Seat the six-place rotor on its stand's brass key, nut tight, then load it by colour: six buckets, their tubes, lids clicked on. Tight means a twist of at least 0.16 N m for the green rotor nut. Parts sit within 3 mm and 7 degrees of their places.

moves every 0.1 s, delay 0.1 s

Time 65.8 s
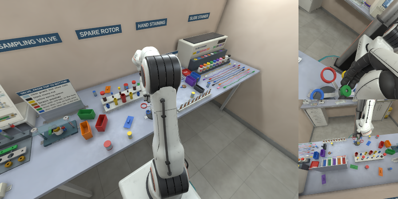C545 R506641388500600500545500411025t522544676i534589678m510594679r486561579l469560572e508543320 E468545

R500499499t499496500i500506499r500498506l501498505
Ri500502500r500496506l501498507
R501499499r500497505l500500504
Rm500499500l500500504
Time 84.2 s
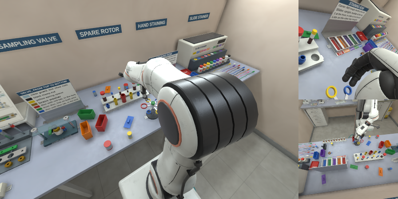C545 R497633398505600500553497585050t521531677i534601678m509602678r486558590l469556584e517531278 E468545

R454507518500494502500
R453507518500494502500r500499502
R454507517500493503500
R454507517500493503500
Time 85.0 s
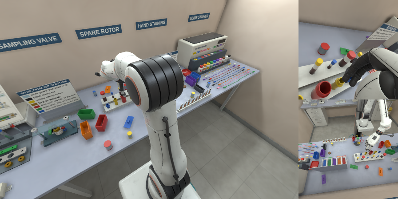C545 R457639413502600500536499593050t521531677i534601678m509602678r486557594l470555585e501536301 E468545

R485501506500498502500
R494500502
hold
hold
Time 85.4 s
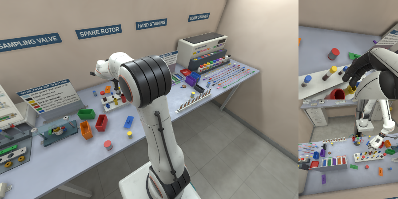C545 R448641416501600500532500595050t521531677i534601678m509602678r486557594l470555585e497538305 E468545

R501499500
R501500500
R501503499
R501508498
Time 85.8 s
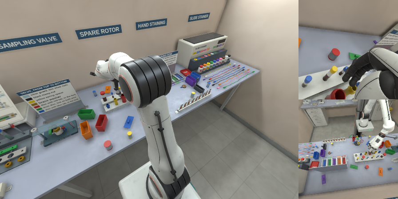C545 R448641416500600500532500595050t521531677i534601678m509602678r486557594l470555585e497538305 E468545

R501513498501499501500
R502517498
R502515499
R501510500
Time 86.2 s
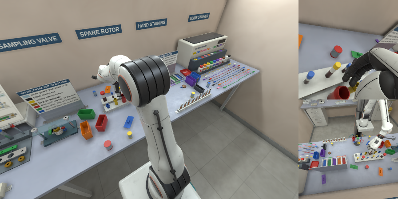C545 R449647416500600500532500595050t521531677i534601678m509602678r486557594l470555585e497539306 E468545

R501504499
hold
hold
hold
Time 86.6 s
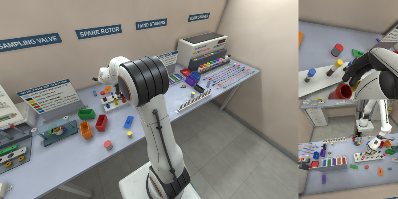C545 R449649416499600501532500595050t521531677i534601678m509602678r486557594l470555585e496539306 E468545

hold
hold
hold
R501498499
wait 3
Rt500505500i499495500m500494500
hold
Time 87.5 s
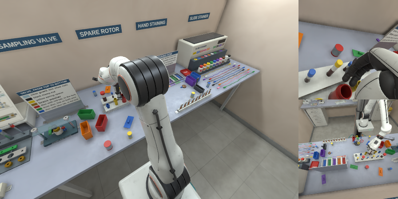C545 R449649416499600501532500595050t521531677i534601678m509602678r486557594l470555585e496539306 E468545

Rt500505500i500495500m500494500
Rt500504500i500495500m500494500
Rt500504500i500495500m500494500
Rt500504500i500495500m500494500
